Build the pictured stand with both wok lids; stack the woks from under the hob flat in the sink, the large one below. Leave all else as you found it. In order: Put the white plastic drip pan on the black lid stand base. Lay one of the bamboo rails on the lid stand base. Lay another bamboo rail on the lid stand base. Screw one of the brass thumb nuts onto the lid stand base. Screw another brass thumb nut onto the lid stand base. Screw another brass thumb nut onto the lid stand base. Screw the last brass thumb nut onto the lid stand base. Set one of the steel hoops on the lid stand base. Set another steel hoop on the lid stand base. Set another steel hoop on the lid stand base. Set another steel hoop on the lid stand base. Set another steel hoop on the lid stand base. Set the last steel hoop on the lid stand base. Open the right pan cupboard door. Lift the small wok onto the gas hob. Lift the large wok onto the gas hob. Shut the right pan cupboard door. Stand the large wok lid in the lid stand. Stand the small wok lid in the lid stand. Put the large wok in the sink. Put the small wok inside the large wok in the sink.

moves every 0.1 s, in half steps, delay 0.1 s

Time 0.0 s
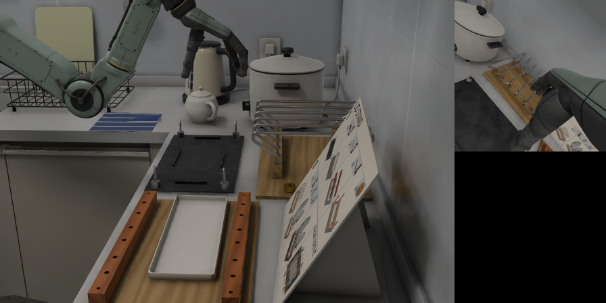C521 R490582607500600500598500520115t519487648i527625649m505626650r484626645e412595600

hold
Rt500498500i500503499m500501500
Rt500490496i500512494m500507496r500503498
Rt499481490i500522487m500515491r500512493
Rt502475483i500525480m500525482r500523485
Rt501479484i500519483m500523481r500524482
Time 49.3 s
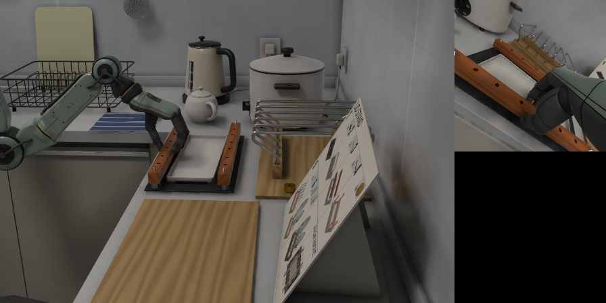C521 R458637623512599499599488494023t520535649i527576650m505577649r484577645e351633610

R500500500t500519494i500489496m501496498r500498500
Rt500506498i500496499m500498499r500499500
Rt500499500i500501500m500501500r500501500
hold
Ri500501500m500501500r500501500
Rt500500499i500501500m500501500r500501500
Rt500498500i500503500m500503500r500503500
Rt500494500i500507500m500507500r500507500
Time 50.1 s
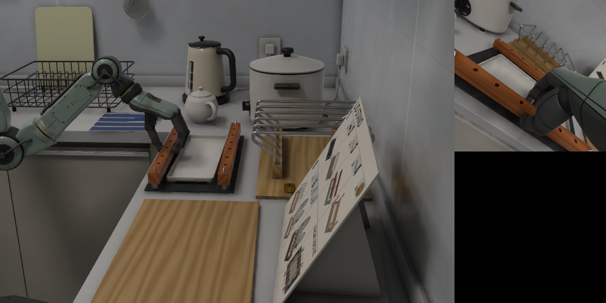C521 R458637623512599499599488494027t520532648i527579650m505579649r484578645e351633610

Rt500493500r500507500
Rt500495500
Rt500499500
hold
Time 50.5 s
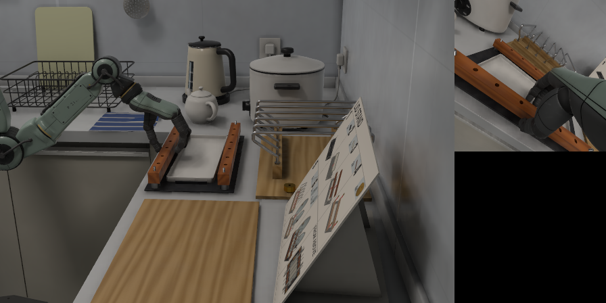C521 R458637623512599499599488494040t520527649i527585650m505585649r484586645e351633610

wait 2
R500498500
R500484500
R500470500
R500460500
R500460500
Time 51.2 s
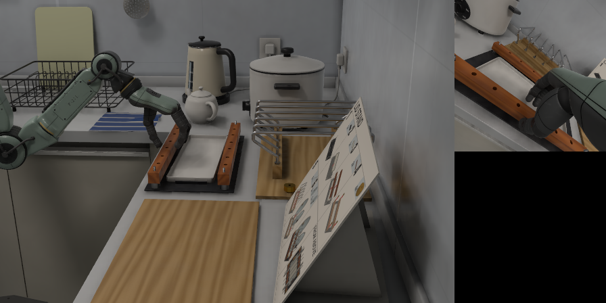C521 R458633623512599499599488494040t520527649i527585650m505585649r484586645e353633610

R500474500
hold
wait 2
Rt500499500i500502500m500501500
Rt500491502i501512503m501507502r500494498
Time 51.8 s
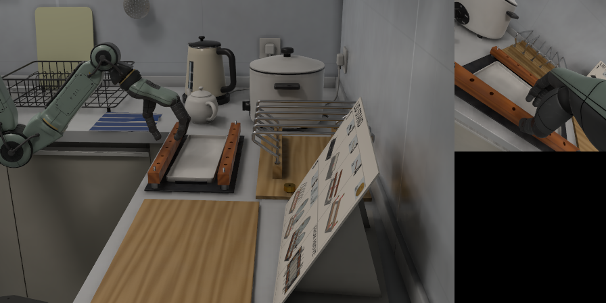C521 R458628623512599499599488494040t520527649i527585650m505585649r484586645e357632611

Rt500477502i502526502m501520502r501478484
Rt500467500i503530500m502531501r502464461
Rt500473498i502526497m503531499r503470445
Rt500482497i502515497m502521498r502487454
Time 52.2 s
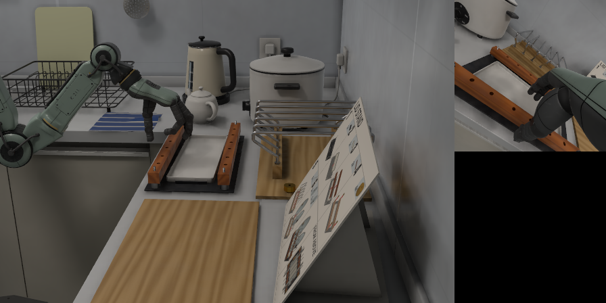C521 R458628623512599499599488494095t519499650i530615652m506611652r485554617e357632611

Rt500492498i501507498r501497478
Rr500499493
Rr500500496
R503492501502506499500
